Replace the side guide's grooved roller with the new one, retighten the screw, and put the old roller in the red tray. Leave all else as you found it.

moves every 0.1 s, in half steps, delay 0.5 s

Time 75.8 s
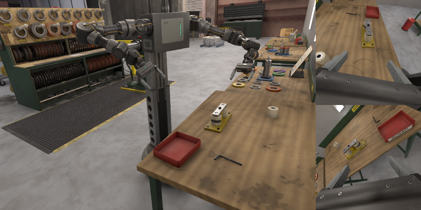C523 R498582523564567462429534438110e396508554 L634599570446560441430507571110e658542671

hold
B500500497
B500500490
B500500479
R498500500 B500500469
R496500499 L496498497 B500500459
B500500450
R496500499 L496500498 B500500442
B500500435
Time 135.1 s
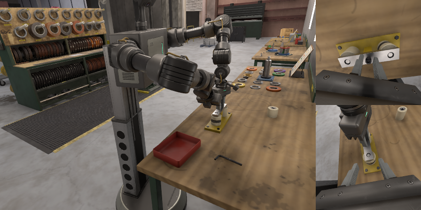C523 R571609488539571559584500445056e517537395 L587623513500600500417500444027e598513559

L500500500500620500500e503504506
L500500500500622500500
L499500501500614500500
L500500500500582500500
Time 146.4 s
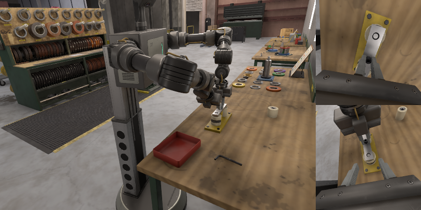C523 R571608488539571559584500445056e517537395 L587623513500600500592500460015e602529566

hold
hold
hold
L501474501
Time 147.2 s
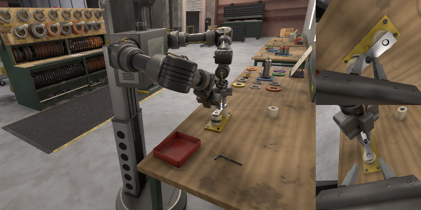C523 R571609488539571559584500445056e517537395 L587623513500600500600500498027e602528566

R541534565 L507480528467524497513
R554542583 L510482528466524499500
R554544583 L507482528466524499510
R545544572e557536571 L504480525467524497500
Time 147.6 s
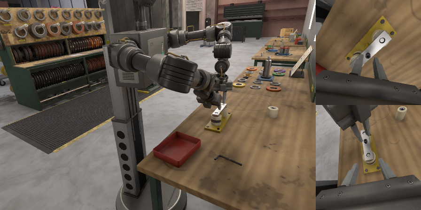C523 R571609488539571559584500445056e517536395 L587615514500600495600499494035e602522569

R535544559e544534562 L501478525467524497507
R526542543e530532550 L502478524467522497500
R523540534 L502480527469524498500
R518532525 L502480527469524498500
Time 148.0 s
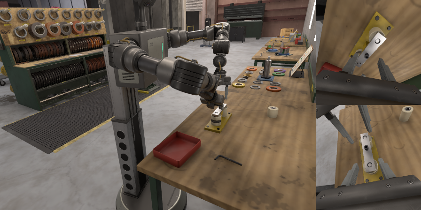C523 R579615501538571559584500446056e527542404 L589611519499596473598495479062e605522590

R512522519 L502478527466524499500
R506510508 L502478527466524499500
R500502503500500500460 L501478525469528493500
R499500499500500500460 L501486514473546470500
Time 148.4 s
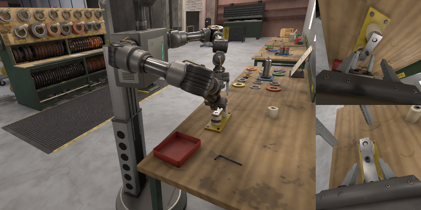C523 R586624512538571559584500446056e536549417 L589607524495588452593486465073e603527613

R499500499500500500460 L499494504479566443500e491498516
L499500499481578426500
R500500497500500500460 L500500497483580424500
R499500499500500500490 L500502500483580424500
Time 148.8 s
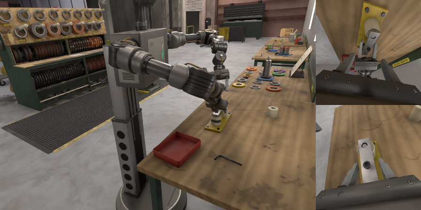C523 R589628515539571559584500446056e538553421 L590602530487575435585476454073e595533633

R500500500500500500490 L500500500481580423500
R500500500500500500490 L500500500483580421500e500490497
L500500500481578423500
L500498500481580423500
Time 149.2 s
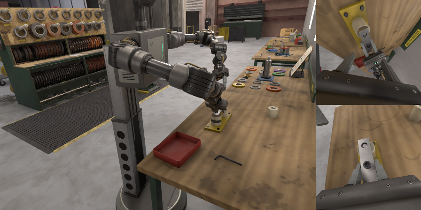C523 R588628515538571559584500446034e538553422 L590601531484571431550445433073e592534639

L499500501481580423500
L500500500483580421500
L500500500481578423500e501490499
L500500500481580423500
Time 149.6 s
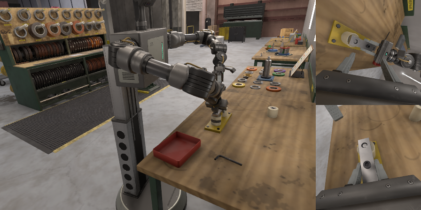C523 R588628515538571559584500446034e538553421 L590601531484571431466431436073e593533638

L500500500483576427500
L500500500490550452500
L500500500496520480500
hold
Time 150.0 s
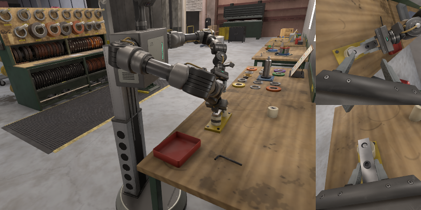C523 R588628515538571559584500446034e538553422 L590601531484571431415455473073e593533638

hold
R501494499
R501486499
R501482499
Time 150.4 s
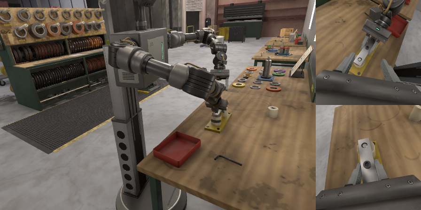C523 R588628515538571559584500446034e538553422 L590601531484571431403500523073e593531638

R500480500
hold
R499488499
hold
hold
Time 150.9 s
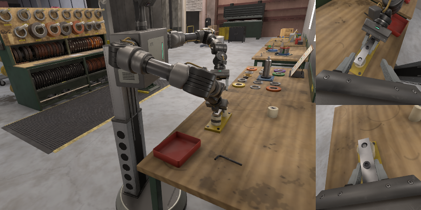C523 R589627515538571559584500446034e538552421 L590601531484571431403500523073e593531638

hold
hold
hold
hold
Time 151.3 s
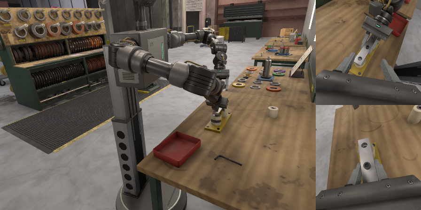C523 R589625515538571559584500446034e538551421 L590601531484571431403500523073e593531638

R497496500
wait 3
R499480499
R501464496
R512458481501500499500
R522468461
R538480435
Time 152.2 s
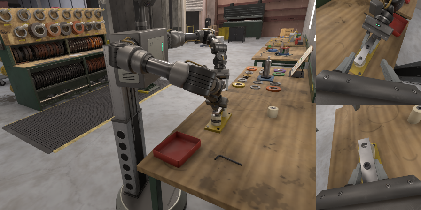C523 R588625515538571559584500446034e538551421 L590601531484571431403500523073e593531638

R549488420 L497502494
R556494410 L486522474
R554494411 L477546451
R554494411 L471560440
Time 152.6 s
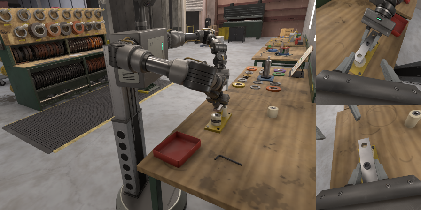C523 R589620514539571559584500446034e538547419 L590601531484571431403500523073e593531638

R550494416 L471562437
R533494443 L471558437e523544431
L472554444e517542437
Re503492503 L480542457e512534451
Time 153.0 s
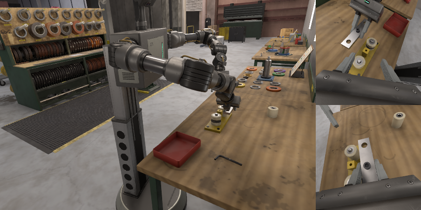C523 R600617497538571559584500446034e535544413 L588604528484571432403500523073e594532636

L488530472e506526467
R499496501 L497514486e504510481
hold
hold
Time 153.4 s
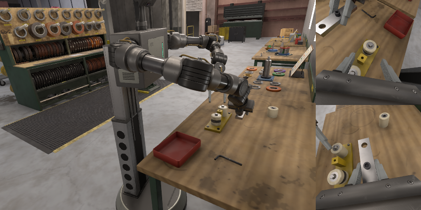C523 R608617483538571559584500446034e533542411 L583616515484571432403500523073e599541623

hold
hold
hold
hold
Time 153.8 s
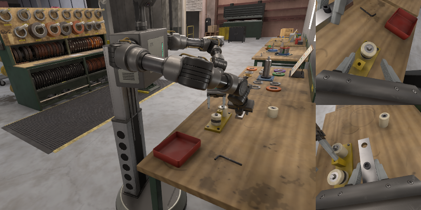C523 R608617483539571559584500446034e533541411 L581622510484571432403500523073e601547615

L499498501
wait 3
L494516483
L489534465
L487544455
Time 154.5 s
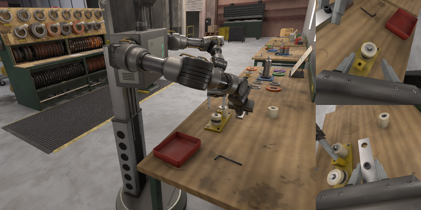C523 R608617483539571559584500446034e533541411 L581622510484571431403500523073e601547615

L488542457
L490538461
L490534466
L492528476
L494518483
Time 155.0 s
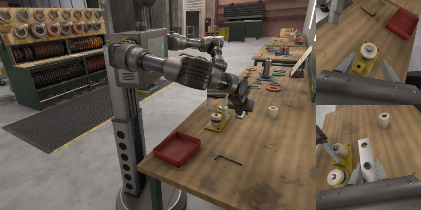C523 R608617484539571559584500446034e533541411 L580625507484571431403500523073e601549611

L495508490
L498502496
hold
L500500500499500499460
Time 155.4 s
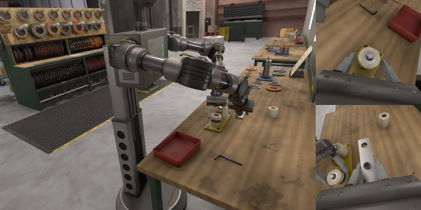C523 R608617483539571559584500446034e533541411 L578633499484571432403500523073e601556602

L500500500499500499460
L500500500500500500460
L499500499500500500460
L497500500500500500490
L497500500500500500490
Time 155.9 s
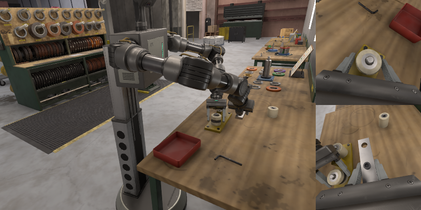C523 R608617483539571559584500446034e533541411 L578636497484571431403500523073e601558600

L499500501500500500490
hold
hold
hold
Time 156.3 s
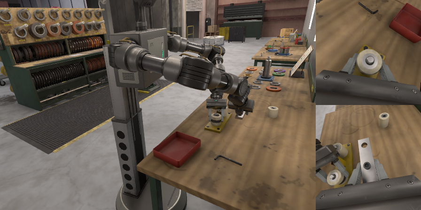C523 R608617483539571559584500446034e533541411 L578636497484571431403500522056e601558600

hold
L497488500
L499474501
L499458499
L497448500
L497442500e510456504
L497434500e510452504
L496434499e509454502
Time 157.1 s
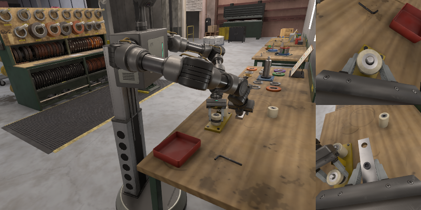C523 R608617483539571559584500446034e533541411 L578635497485571431403500522056e601558600

L488436492500504500500e508456494
L462448470499512501500e507466460
L436464446500520500500e509474432
L418476430500526500500
